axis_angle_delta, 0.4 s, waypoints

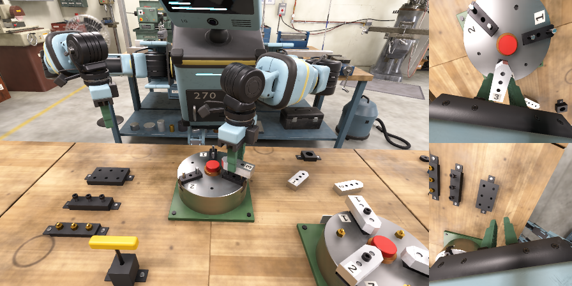R 411 -345 171, 0 0 -100, -89 -45 0, 16. L 573 22 134, 0 0 -100, -83 55 0, 32. Base. Camera 1016 -59 480, -84 5 -54, 5 100 2

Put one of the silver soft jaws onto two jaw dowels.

right position: 0.0 -0.1 0.0
left position: 0.0 0.0 -0.3; rotation: -0.21 -0.23 0.95 0.1; gripper: 0.0
base: 0.0 0.0 0.0
